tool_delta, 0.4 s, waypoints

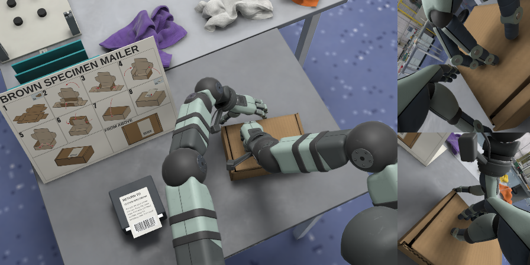R 107 1199 481, -2 100 -3, -16 3 99, 26, tips 14 29 105, 17 63 108, 4 73 106, -10 81 102. L 104 1237 577, 0 100 0, -99 0 -15, 81, tips 13 21 97, 18 -100 98, 3 -100 99, -10 -100 96. Base. Camera 1287, -2 92 40, 100 2 0

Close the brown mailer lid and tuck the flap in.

R498500514485497500507t499489499i501498497m500487499r500481500 L500500500500500501500t500500500i500500500m500500500r500501500 B500500500
